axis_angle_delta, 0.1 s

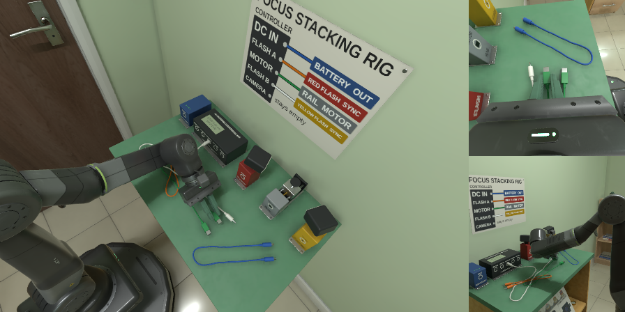R 479 -153 35, -6 -70 -72, -100 8 0, 14. Base. Camera 303 -316 701, 46 33 -82, 70 -71 10

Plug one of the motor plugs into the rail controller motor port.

position: 0.6 1.3 2.1; rotation: 0.00 0.01 1.00 7.0; gripper: 0.0
base: 0.0 0.0 0.0
